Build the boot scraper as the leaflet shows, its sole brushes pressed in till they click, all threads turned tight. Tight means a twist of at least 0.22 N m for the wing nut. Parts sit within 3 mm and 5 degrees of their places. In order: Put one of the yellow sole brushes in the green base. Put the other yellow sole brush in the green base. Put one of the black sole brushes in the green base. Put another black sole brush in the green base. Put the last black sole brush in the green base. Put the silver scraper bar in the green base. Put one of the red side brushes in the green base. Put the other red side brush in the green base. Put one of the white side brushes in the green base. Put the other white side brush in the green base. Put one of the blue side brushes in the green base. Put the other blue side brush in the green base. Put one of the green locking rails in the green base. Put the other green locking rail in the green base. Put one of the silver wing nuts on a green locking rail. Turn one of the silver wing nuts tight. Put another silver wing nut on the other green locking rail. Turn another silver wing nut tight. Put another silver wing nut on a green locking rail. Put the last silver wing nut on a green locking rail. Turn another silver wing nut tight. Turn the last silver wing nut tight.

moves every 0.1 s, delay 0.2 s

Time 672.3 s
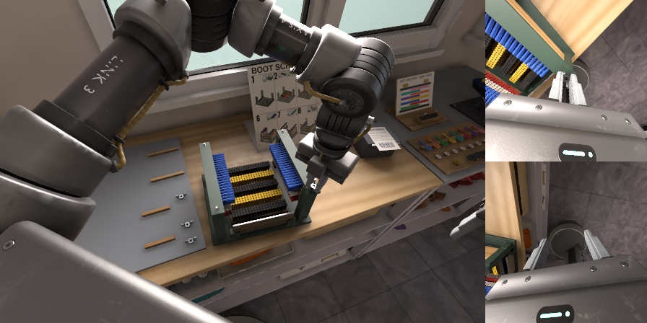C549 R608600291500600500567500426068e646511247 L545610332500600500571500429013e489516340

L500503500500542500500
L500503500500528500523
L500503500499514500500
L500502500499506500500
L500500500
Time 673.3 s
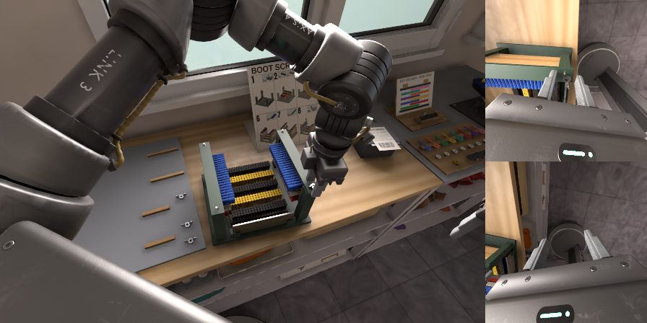C549 R608600291500600500567500426068e646511247 L545611333500600500508500400036e490512337

L481500509500486500500
L487500516500485500500
L498500518500486500500
L508500516500486500500
L514500513500486500500
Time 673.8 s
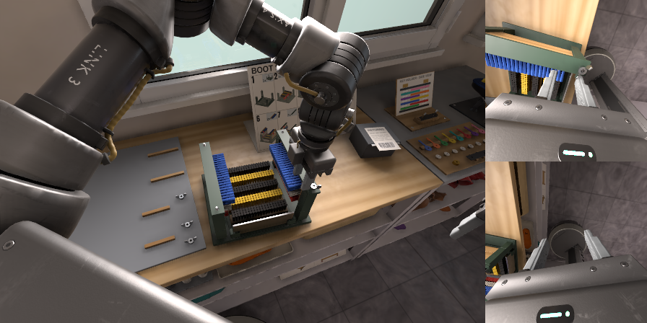C549 R608600291500600500567500426068e646511247 L538610338500600500529500404036e483512341

L516500508500486500500
L516500498501486500500
L514500489501485500500
L508500482500486500500
L501500478500486499500
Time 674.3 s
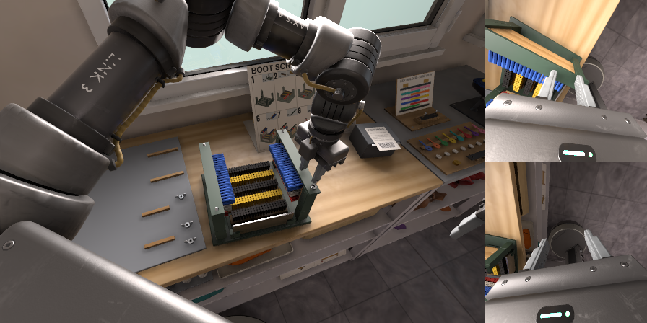C549 R608600290500600500567500426068e646511246 L545610341500600500553500415036e487515340

L493500479500486499500
L486500483500486500500e489498505
L480500488499486500500e486498506
L478500494499486500500
L479500504500486500500
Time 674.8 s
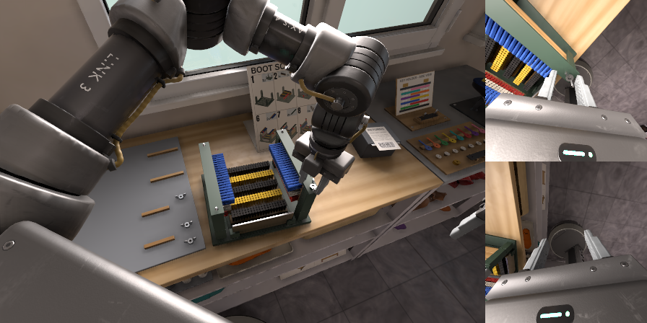C549 R608600290500600500567500426068e646511247 L542610332500600500573500432036e487515341

L484501512500486501500
L493501517500486501500
L503500517500486500500
L510500515500486500500
L515500512500486500500
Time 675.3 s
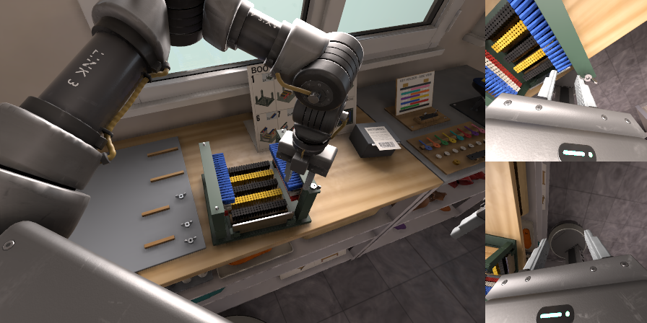C549 R608599291500600500567500426068e646511247 L535610335500600500588500452036e480516344

L518500502500486500500
L519500492500486500500
L513500484501486500500
L505500478501486499500
L498500475500486499500
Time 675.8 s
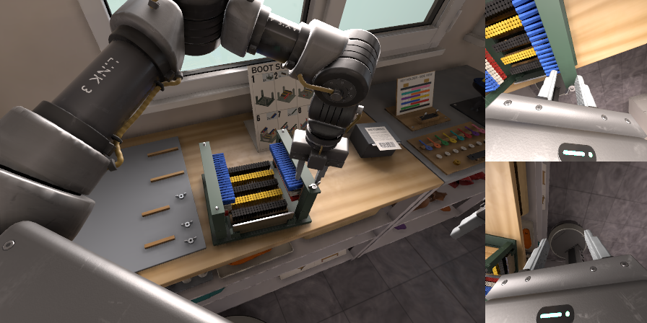C549 R608599290500600500567500426068e646511246 L543610337500600500597500477036e485519343

L494500476499486500500
L486500482499486500500e494499503
L481500491500486500500e488493504
L481500502500486500500e485490504
L484500511500486500500e487494504
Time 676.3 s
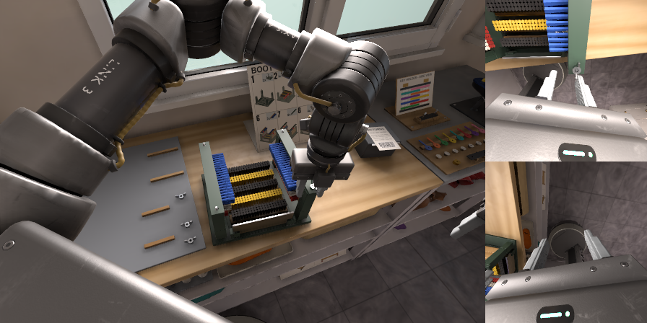C549 R608600291500600500567500426068e646511247 L540610327500600500600500503037e485520343

L489500516500486500500
L495500518500486501500
L504500517500485501500
L513500513500486500500
L511500507
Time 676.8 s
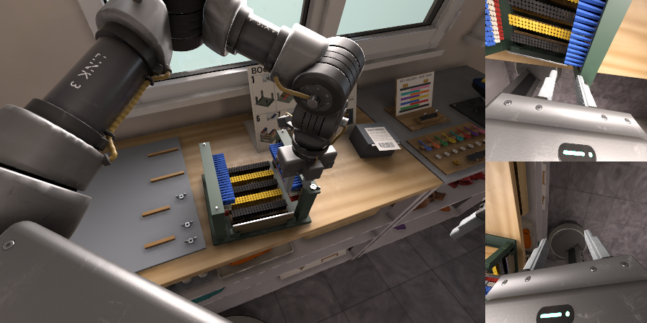C549 R608600290500600500567500426068e646511247 L535611333500600500596500528036e480518345

L505499503500497500500
hold
hold
L509500496500494499500
L517500492500489500500
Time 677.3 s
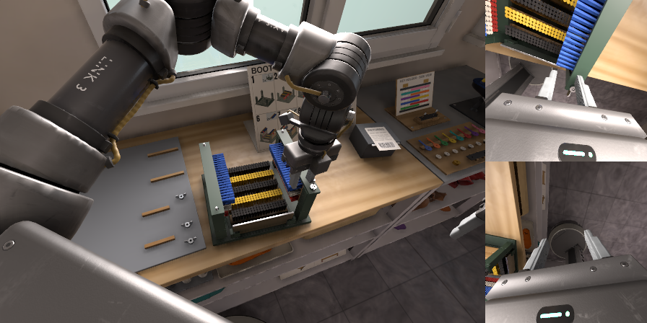C549 R608600290500600500567500426068e646511247 L538610335500600500593500538036e482519345

L519500486500486500500
L514501482500486500500
L507500478500486499500e510496493
L499500478500486500500e506490493
L490499482500486500500e498492498
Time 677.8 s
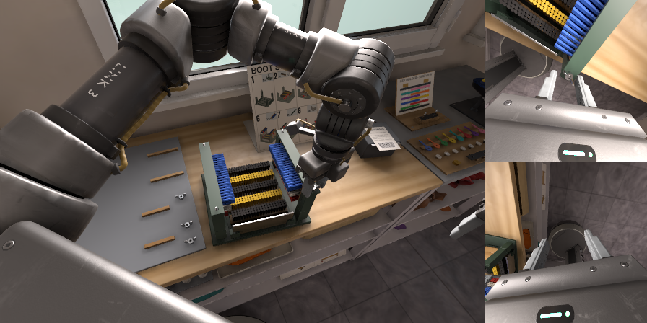C549 R608600290500600500567500426068e646511247 L545611329500600500583500556036e487521342

L484500487500486500500
L483500497500486500500
L484500507500486500500
L487500514500486500500
L491500517500486500500
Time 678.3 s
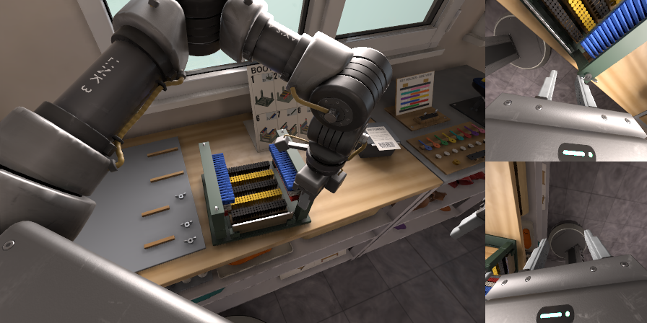C549 R608599291500600500567500426068e646511247 L539610323500600500566499575036e486518342

L501500518500485500500
L511500516500485500500
L518500508500486501500
L521500499500487500496e519498490
L515501497500492500500e514495491
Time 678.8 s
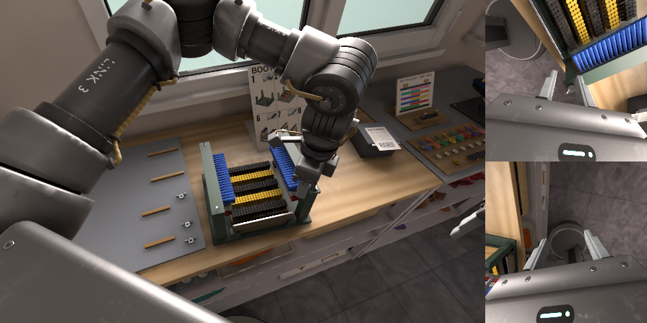C549 R608599291500600500567500426068e646511247 L540610331500600500543500590036e483520345

L507500501
L502500503500500500496
L501500504
L501500503500500500496
L500500501500501500500
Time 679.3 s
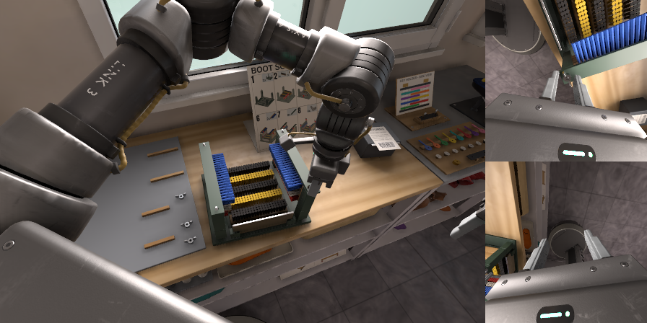C549 R608600291500600500567500426068e646511247 L545611332500600500534500594029e488519341

L500500500500508500496
L500500500500517500500
L500500500500532499496
L500500500500545499500
L499500500500552500496e502487494
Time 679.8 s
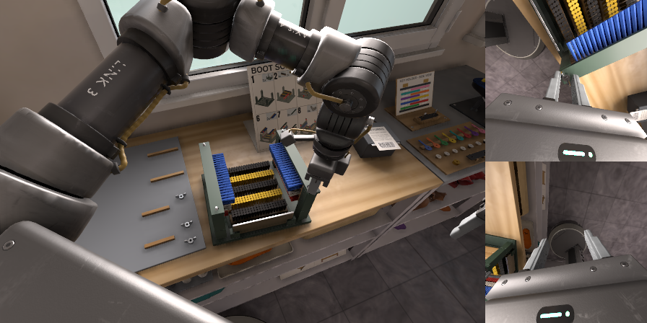C549 R608599291500600500567500426068e646511247 L545611332500600500550500586017e488519341

L500499501500555500500
L500499501500557500496
L500499500501557500500
L500499500501556500500e504486491
L500499500500557500500
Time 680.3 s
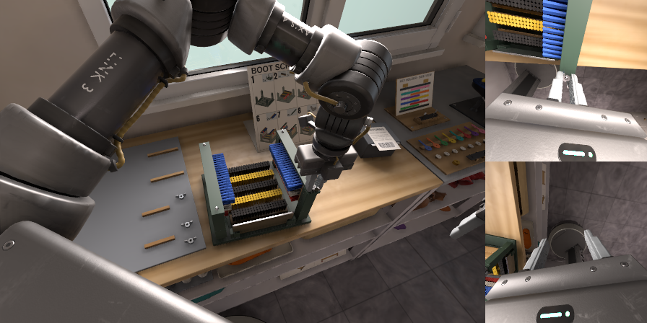C549 R608600291500600500567500426068e646511247 L545611332500600499600500507014e489514339

L500499500500557500506
L500499500500557500500e504486490
L500499500500555500500
L500499500500552500500
L500499500500540500500
